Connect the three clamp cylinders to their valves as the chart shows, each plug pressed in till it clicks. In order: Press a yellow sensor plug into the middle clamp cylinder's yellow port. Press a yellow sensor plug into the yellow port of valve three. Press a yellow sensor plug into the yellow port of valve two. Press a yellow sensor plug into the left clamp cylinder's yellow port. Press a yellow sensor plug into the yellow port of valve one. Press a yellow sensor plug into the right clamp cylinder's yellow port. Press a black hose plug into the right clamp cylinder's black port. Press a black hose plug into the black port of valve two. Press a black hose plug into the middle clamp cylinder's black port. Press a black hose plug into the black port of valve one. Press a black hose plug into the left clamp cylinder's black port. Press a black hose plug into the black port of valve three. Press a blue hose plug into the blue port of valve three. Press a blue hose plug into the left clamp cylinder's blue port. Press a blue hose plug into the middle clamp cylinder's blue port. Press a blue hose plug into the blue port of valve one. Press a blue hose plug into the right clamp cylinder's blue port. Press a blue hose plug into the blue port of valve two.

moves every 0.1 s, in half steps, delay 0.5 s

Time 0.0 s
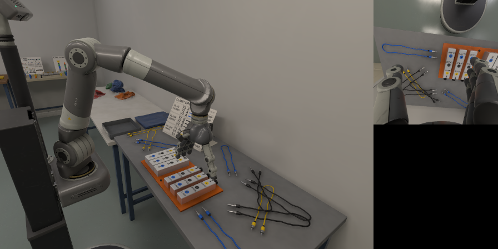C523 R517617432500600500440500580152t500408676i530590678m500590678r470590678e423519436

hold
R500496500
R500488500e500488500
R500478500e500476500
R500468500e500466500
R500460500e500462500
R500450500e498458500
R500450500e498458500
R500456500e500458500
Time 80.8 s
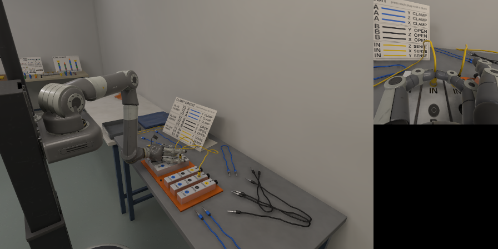C523 R490665534586516549551493414000t500486660i530594676m500508662r470594676e426561533

R475456486487502532500i500508493m500506501r500509493e498372476
R482452491487502534500t500498500i500505496r500505496e498364462
R489450498489504534500e506360446
R499450506494506535500e509362432
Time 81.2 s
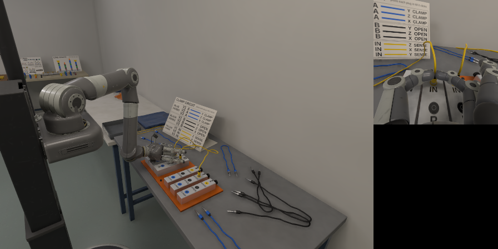C523 R489664533585522548551493414002t500484658i530610668m500510659r470610668e426556533

R501452518496504535500
R499456529496500535500
R492460538496498535500
R485462545496498535500
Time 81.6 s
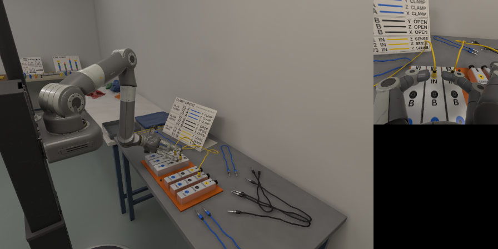C523 R483655530578544544551497414024t500475657i530624657m500523660r470625657e426530527

R480464552494496535500
R478466554494496535500
R477468556494500535500
R473468559492504536500
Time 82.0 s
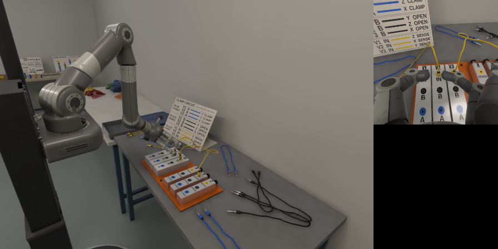C523 R482646534565564540548506412024t500475658i530625657m500523660r470624657e427503512

R463472563492508538500
R454476566493512542500
R440486568491518546500
R426496571489526546500e485520533
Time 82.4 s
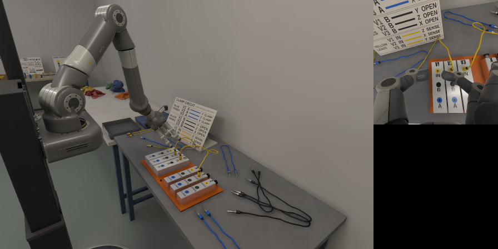C523 R477639544546580539546515413024t500475658i530625657m500523660r470624657e425488499

R414514573487532543500e478536552
R410532571484534537500
R417556562482532527500
R433582547480528515500
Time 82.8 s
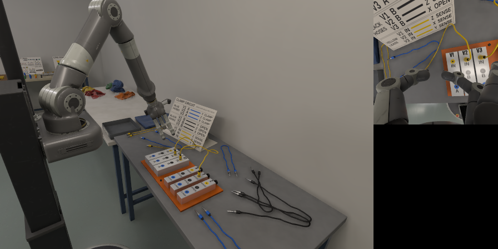C523 R468633557524592532535522409024t500475658i530625657m500523660r470625657e422484495

R456594529481522507500
R478594516486516500500
R493582505489510496500
R498570500493506493500
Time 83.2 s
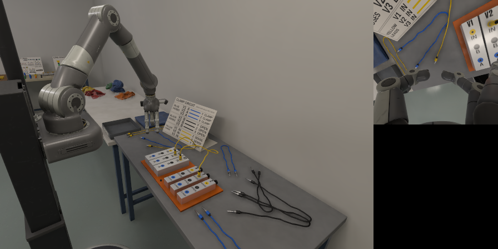C523 R450636572500598520506519402024t500475658i530625657m500523660r470625657e416491506

R500552502495504493500
R500538502
R500522500500500498500
R502508498500500498500
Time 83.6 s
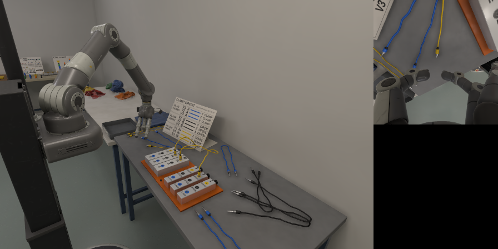C523 R440655579495600505487505401024t500475658i530625657m500523660r470625657e409509523

hold
R498500500
hold
hold
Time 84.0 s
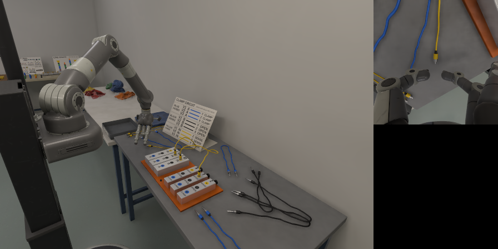C523 R439668580499600500484500401024t500475658i530625657m500523660r470625657e406520529

hold
R512514498
R524530496498500500500
R534540495496500501500
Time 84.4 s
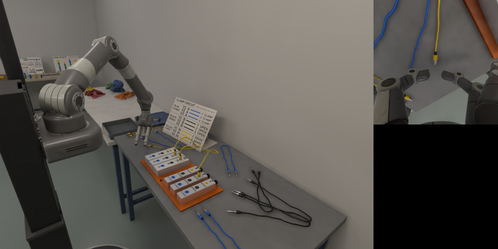C523 R439669580500600500484500401024t500475658i530625657m500523660r470625657e405521530

R534544495496498501500
R526546496
R517544495
R508536499e515528506
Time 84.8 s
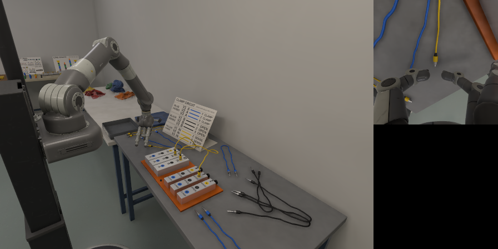C523 R441671579500600500484500401024t500475658i530625657m500523660r470625657e406522530

R502524500e511520504
R500512500e505512503
Re500502500
hold
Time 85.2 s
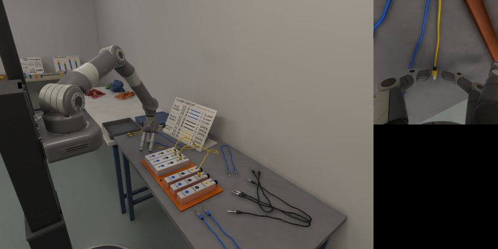C523 R447681578499600497485497401024t500475658i530625657m500523660r470625657e411532533

hold
hold
hold
hold
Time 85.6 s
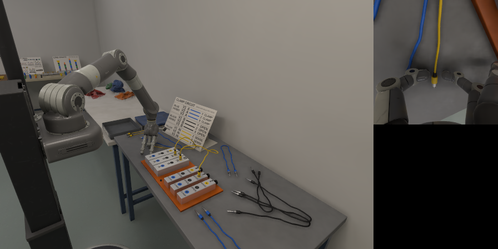C523 R448685578499600498485498401024t500475658i530625657m500523660r470625657e413536534

Rt500506500m500495500
hold
Rm500495500
Rt500504500m500495500
Rm500495500
Rt500503500m500495500
Rt500503500m500495500
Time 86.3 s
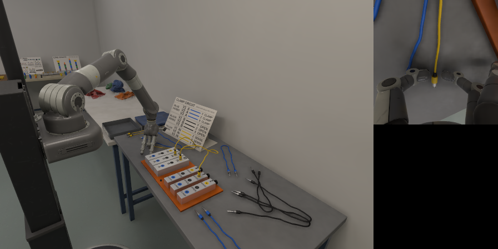C523 R448685578499600498485498401020t500477658i530625657m500521660r470625657e413536534

Rt500504500m500495500
Rt500504500m500495500
Rt500504500m500495500
Rt500500499m500499499
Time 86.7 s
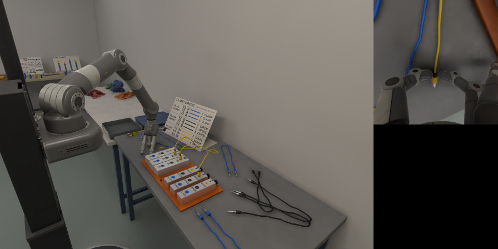C523 R448685578499600498485498401010t500481658i530625657m500515660r470625657e413536534

Rt500505496i500496503m500490493r500497503
Rt500511492i500493506m500481486r500493506
Rt500516489i500493506m500476482r500493506
Rt500515490i500492506m500477483r500492506
